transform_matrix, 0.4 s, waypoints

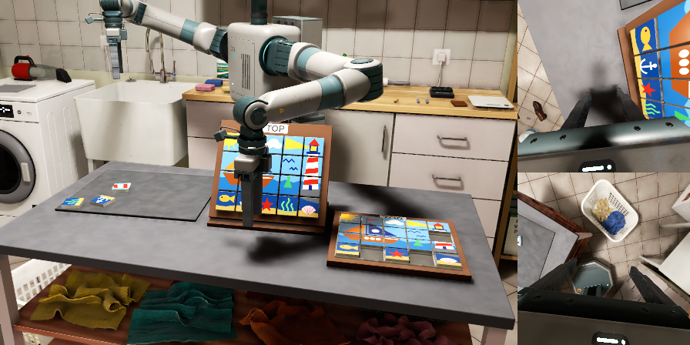R 509 -278 301, 0 0 -100, -36 -93 0, 128. L 471 672 80, -1 0 -100, -74 -67 0, 60. Base. Camera 1040 1654 610, -48 -81 -35, -86 51 0
right matrix: 0.932 -0.362 -0.004 0.509 -0.362 -0.932 -0.001 -0.278 -0.003 0.003 -1.000 0.301; gripper: 0.128
left matrix: 0.670 -0.742 -0.005 0.471 -0.742 -0.670 0.003 0.672 -0.006 0.002 -1.000 0.080; gripper: 0.060
base: 0.000 0.000 0.000

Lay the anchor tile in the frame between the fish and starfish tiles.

right matrix: 0.932 -0.362 -0.005 0.509 -0.362 -0.932 0.001 -0.278 -0.005 0.001 -1.000 0.301
left matrix: 0.637 -0.771 -0.001 0.588 -0.771 -0.637 0.000 0.551 0.000 0.001 -1.000 0.079
